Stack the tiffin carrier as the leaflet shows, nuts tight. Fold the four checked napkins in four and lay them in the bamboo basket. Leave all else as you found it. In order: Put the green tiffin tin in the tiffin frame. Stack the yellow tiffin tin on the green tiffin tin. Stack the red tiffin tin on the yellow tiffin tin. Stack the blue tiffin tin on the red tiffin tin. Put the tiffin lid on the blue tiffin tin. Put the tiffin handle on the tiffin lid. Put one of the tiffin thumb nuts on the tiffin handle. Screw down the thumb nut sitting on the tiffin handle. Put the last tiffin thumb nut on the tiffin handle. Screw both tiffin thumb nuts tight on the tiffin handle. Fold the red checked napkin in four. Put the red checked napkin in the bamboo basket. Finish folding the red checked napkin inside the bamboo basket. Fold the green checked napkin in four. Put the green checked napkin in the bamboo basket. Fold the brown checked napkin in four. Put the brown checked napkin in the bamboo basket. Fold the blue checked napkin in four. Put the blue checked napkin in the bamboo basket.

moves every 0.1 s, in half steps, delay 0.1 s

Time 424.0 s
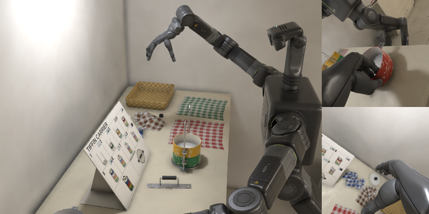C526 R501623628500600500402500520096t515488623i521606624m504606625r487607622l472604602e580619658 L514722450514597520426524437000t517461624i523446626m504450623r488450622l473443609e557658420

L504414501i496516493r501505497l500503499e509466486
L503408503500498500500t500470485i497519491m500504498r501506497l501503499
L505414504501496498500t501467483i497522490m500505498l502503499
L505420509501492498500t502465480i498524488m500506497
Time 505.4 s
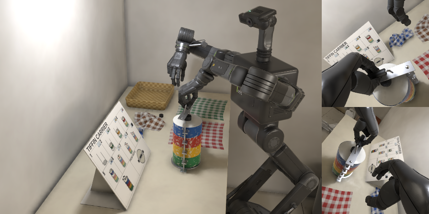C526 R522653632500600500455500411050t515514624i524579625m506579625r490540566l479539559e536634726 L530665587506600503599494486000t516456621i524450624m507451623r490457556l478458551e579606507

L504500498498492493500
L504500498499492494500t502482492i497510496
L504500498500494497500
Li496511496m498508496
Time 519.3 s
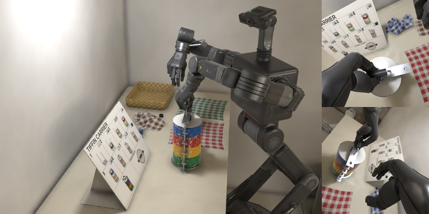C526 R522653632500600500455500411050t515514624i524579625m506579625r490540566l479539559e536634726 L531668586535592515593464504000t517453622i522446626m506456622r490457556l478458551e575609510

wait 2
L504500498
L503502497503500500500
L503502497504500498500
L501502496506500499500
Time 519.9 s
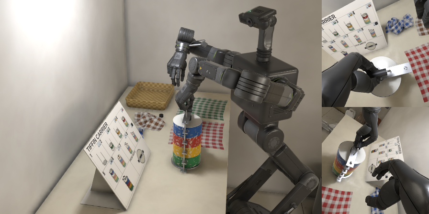C526 R522653632500600500455500411050t515514624i524579625m506579625r490540566l479539559e536634726 L531669586536592516593463503000t517453622i522446626m506456622r490457556l478458551e575610509

L503500497506500499500
L503502497t502482491
L503502497504500498500
Lt502483492
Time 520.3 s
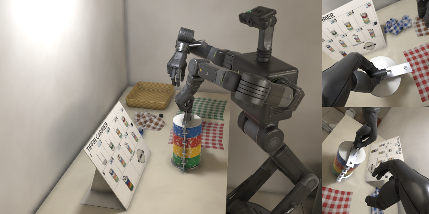C526 R522653632500600500455500411050t515514624i524579625m506579625r490540566l479539559e536634726 L531669586536591519593463502000t517453622i522447626m506456622r490457556l478458551e575611507

L501500498503500500500
L501500498
hold
Li498517493
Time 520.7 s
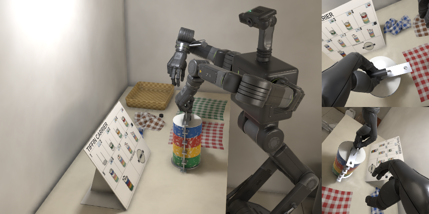C526 R522653632500600500455500411050t515514624i524579625m506579625r490540566l479539559e536634726 L531669586536591520593462502000t517453622i522447626m506456622r490457556l478458551e576612507

hold
Lt502482492i496515494
Lt500491496i494507497m499502499
Lt499500500i497500500m500499500
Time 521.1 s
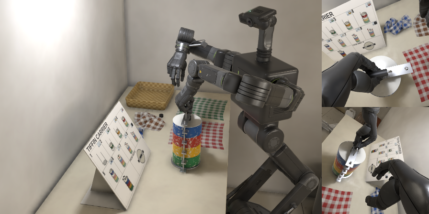C526 R522653632500600500455500411050t515514624i524579625m506579625r490540566l479539559e536634726 L531669586537591520593462502000t517453622i525447626m506457622r490457556l478458551e575612507

Lt500501500i499499500m500498500
Lt500502500i499498500m501497500
Lt500502500i499498499m501497500
Lt500504500i499498499m501496501
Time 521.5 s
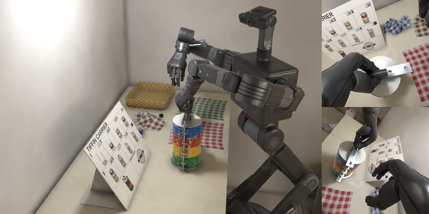C526 R522653632500600500455500411050t515514624i524579625m506579625r490540566l479539559e536634726 L531669586537591520593462502000t518454621i525444626m506456621r490457556l478458551e575612507

Lt498513502i500493500m502486503r500501504l500501502
Lt497520503i500488500m501480503l501502505
Lt497524503i500484500m501479503r500502507l500501504
Lt498520502i499485500m499479502
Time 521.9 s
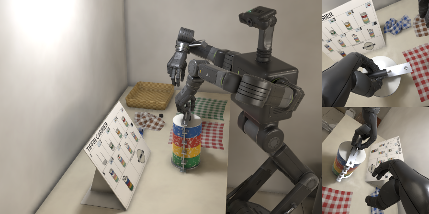C526 R522653632500600500455500411050t515514624i524579625m506579625r490540566l479539559e536634726 L531669586537591520593462502022t516472624i525433626m508438624r490458560l478460555e575612507

Lt499512500r500500503l500500502
Lt499505500r500500503
Lm499497500r500500503
Lr500500503l500500502
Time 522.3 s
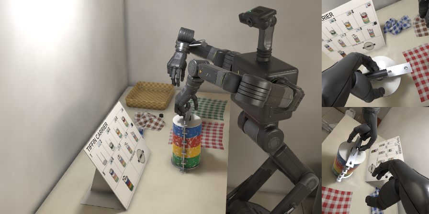C526 R522653632500600500455500411050t515514624i524579625m506579625r490540566l479539559e536634726 L531669586536591520593462502045t515483624i524424626m506423625r490459565l478460557e575612507

Lr500500503
Lr500501503
Lr500501503l501500501
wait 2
R497502516500506500500t500503500i499499500m500499500 L503478500l500501501
R492508532502512501500t501512499i499494500m500495499r500501498l500501499 L503456500502500501500r500499501
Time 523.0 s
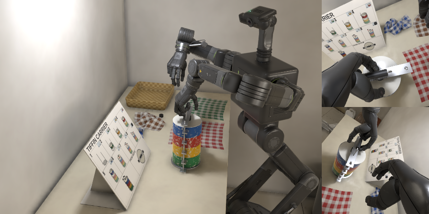C526 R522654632500600500454500411050t515514624i524579625m506579625r490540566l479539559e536634727 L531668586537591520593462502045t515483624i524424626m506423625r490460568l479460559e576611507

R487516554502520501500t500503500i499498500m500499500r500501500l500501500 L504442501498506509500r500500499
R484522567500526500500t501513498i500493499m500493499r500500498l500501499 L504444501495512516500
R482526573499528502500t499496501i500501500m500501501r500500501l500500501 L506452499492518522500r500500498e520472501
R482528573500528500500 L504458498493522525500
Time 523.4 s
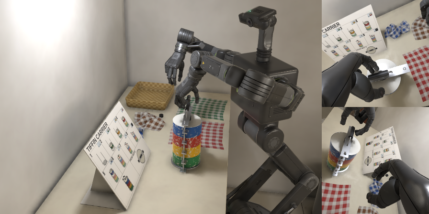C526 R518658645500600500441500420034t516524624i523573625m506574625r490540565l478540559e547638736 L531658586529594515596471496045t515483624i524424626m506423625r490460567l478461560e579606507

R483532569502528501500 L505466497491524526500
R481534567502530501500t500497500 L504470495490524528500
R482536563500528500500 L505478494491522526500
R482536563500528500500 L504480493491522526500
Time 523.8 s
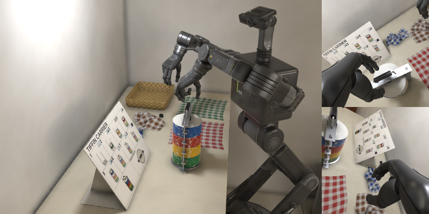C526 R515665658500600500426500432044t515517625i523576625m506577626r490541566l478539560e561640744 L531652585513599506598488482045t515483624i524424626m506423625r490460566l478461560e583604506

R483538561500528500500 L502486488491524524500
R484540557502528501500 L501488483492526519500
R484540554502528501500 L499492463497528510500
R483544553500528500500 L495494439501530506500
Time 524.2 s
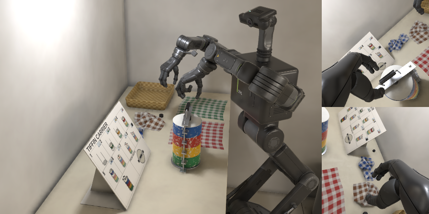C526 R511673670500600500415500448044t515517625i523576625m506577626r490541566l478539560e573641748 L531650582500600499594499466045t515483624i524424626m506423625r490460566l478461560e587606501

R484544549500528500500 L491496413502532501500e554550443
R485546547501528498500 L489496393500532500500e561552444
R485548547502526501500e533502507 L488494382500532500500e562554450
R485550547502524501500 L488496379500532500500e554554459
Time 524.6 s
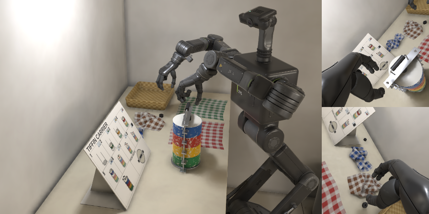C526 R508682680500600500407500464044t515517625i523576625m506577626r490541566l478539560e581640749 L529649563500600500585500447045t515483624i524424626m506423625r490460566l478461560e598617490

R486554545500522500500 L488498385500532500500e545546470
R486558545500522500500 L489500390498532499500e536536478
R486560543500522500500 L490504396498532499500
R487562538502522501500 L492508403500530500500
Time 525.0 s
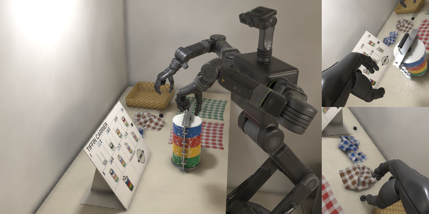C526 R505694689500600500402500479044t515517625i523576625m506577626r490541566l478539560e586640750 L527649541500600500571500430045t515483624i524424626m506423625r490460566l478461560e606625485

R488564537500522500500 L493516404500528500500
R486568535500522500500 L494518402499526502500
R488568534500522500500 L493524404497526500500
R487570531502522501500 L494526407498526499500
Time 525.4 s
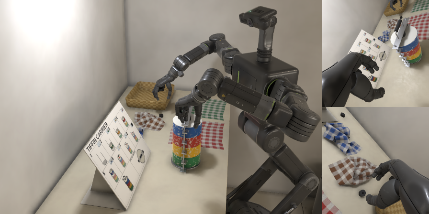C526 R503707697500600500400500494044t515517625i523576625m506577626r490541566l478539560e584640750 L526653522500600500558500418045t515483624i524424626m506423625r490460566l478461560e608630483

R491556524502518501500 L494522425500522500500e494506501
R495542516500512500500 L496516445500516500500
R498520509500506500500 L498508470
hold
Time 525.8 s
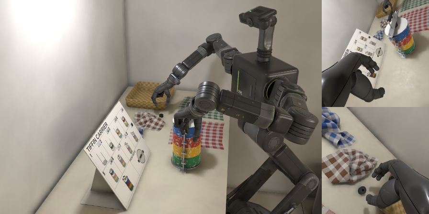C526 R502716700500600500400500503044t515517625i523576625m506577626r490541566l478539560e582640749 L525657511500600500548500412045t515483624i524424626m506423625r490460566l478461560e607631484

R500498500
hold
hold
L500498500500502500500
hold
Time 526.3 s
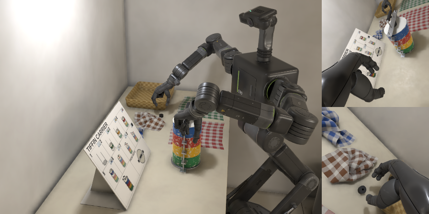C526 R502716700500600500400500503044t515517625i523576625m506577626r490541566l478539560e581640749 L525657511500600500548500412045t515483624i524424626m506423625r490460566l478461560e607631484

R498498499
hold
hold
R498498499
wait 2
R500508500
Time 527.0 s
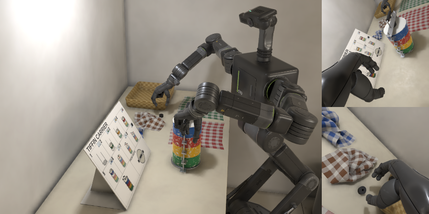C526 R501716700500600500400500503044t515517625i523576625m506577626r490541566l478539560e581640749 L525657511500600500547500412045t515483624i524424626m506423625r490460566l478461560e606631484

R500520500
R500532500
R500538500
R502542501
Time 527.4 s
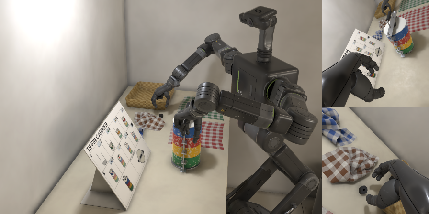C526 R501720700500600500400500503044t515517625i523576625m506577626r490541566l478539560e579641749 L525657511500600500547500412045t515483624i524424626m506423625r490460566l478461560e606631484

R503544500
R500544500
R500542500
R500532500
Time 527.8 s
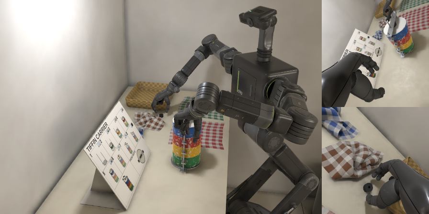C526 R501729700500600500400500503044t515517625i523576625m506577626r490541566l478539560e574642748 L525657511500600500547500412045t515483624i524424626m506423625r490460566l478461560e606631484

R501522498
R501512498
hold
hold
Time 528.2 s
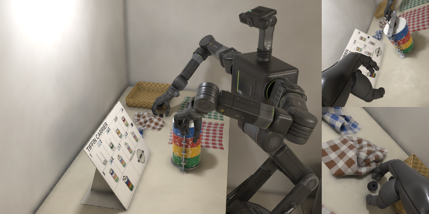C526 R501734700500600500400500503044t515517625i523576625m506577626r490541566l478539560e572643747 L525657511500600500547500412045t515483624i524424626m506423625r490460566l478461560e606631484

hold
Rt500506500i500495500m500495500
hold
Ri500495500m500494500
Rt500505500i500495500m500494500
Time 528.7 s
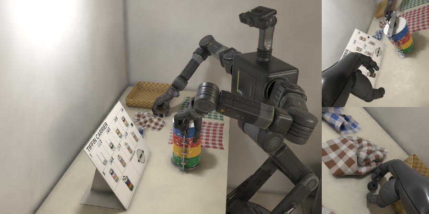C526 R501734700500600500400500503034t515522625i523572625m506572626r490541566l478539560e572643747 L525657511500600500547500412045t515483624i524424626m506423625r490460566l478461560e606631484

Rt500505500i500495500m500494500
Ri500495500m500494500
Rt500505500i500495500m500494500
Rt500505500i500495500m500494500
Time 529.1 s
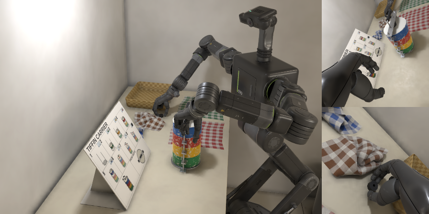C526 R501734700500600500400500503023t515527625i523566625m506565626r490541566l478539560e572643747 L525657511500600500547500412045t515483624i524424626m506423625r490460566l478461560e606631484

Rt500505500i500495500m500494500
Rt500500499i500495500m500500499
Rt500506498i500498499m500497498
Rt501512497i499497499m500495498r500500498l501500498
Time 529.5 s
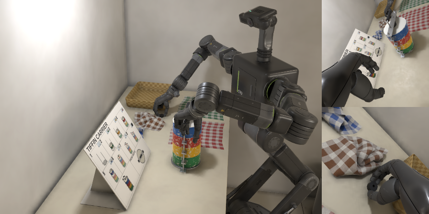C526 R501734700500600500400500503020t515527625i524562626m507563625r490541566l478539560e572643747 L525657511500600500547500412045t515483624i524424626m506423625r490460566l478461560e606631484

Rt501516496i499496498m499493498r500500497
Rt501512497m499494498l501500497
Rr500500497
Rr500500497l501500497
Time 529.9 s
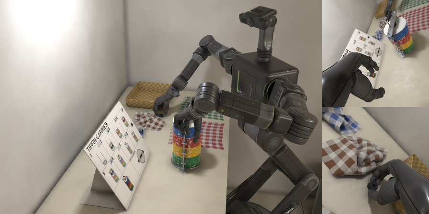C526 R501734701500600500400500503018t515530624i524563625m506563626r490540563l479539557e572643747 L525657511500600500547500412045t515483624i524424626m506423625r490460566l478461560e606631484

hold
Rt501511497r500500497l500500498
Ri499494498l500500498
R500496500t501512497m500493497r500501497l500500498
R500480500l500501498
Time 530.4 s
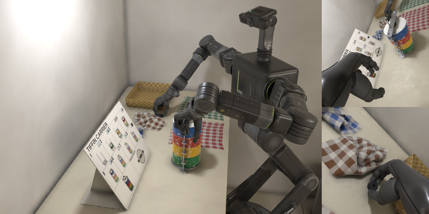C526 R501734701500600500400500503018t515530624i523563625m506562626r490540559l479539553e572643747 L525657511500600500547500412045t515483624i524423626m506423625r490460566l478461560e606631484

R498460499r500501498l500501498
R498440496500498500500t501513496r500501498
R498428490500496500500l500501499e535498508
R498424480500494500500e531500507
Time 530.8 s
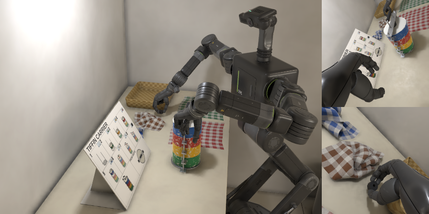C526 R501724700500600500400500502018t515530624i523563625m506562625r490542557l478541551e577641749 L525657511500600500547500412045t515483624i524424626m506423625r490460566l478461560e606631484

R498424467500492500500t501514496i499494498r499501499l500501499e516502503
R498426455500492500500e497498500
R497430446500492500500i499493498m500493497r500501499
R498432436500492500500r500501500
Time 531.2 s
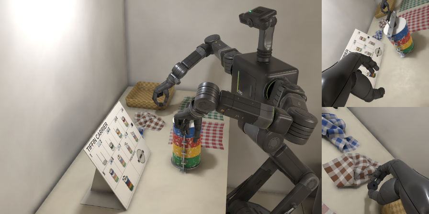C526 R500709692499600500400499497017t515530624i523563625m506562625r490542556l478542551e578641749 L525656511500600500547500412045t515483624i524423626m506423625r490460566l478461560e606631484

R500438430500494500500
R500438425500494500500
R501438420500492500500
R503440417500492500500
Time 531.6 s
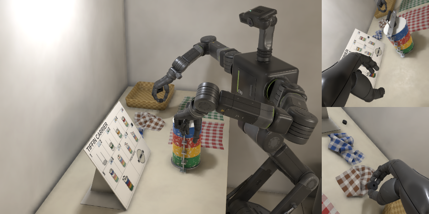C526 R500697678499600500400499492017t515530624i524563625m506562625r490543556l478542551e568642746 L525657511500600500547500412045t515483624i524424626m506423625r490460566l478461560e606631484

R506444420500492500500
R506444420500492500500
R508446424500492500500
R510446425500490500500
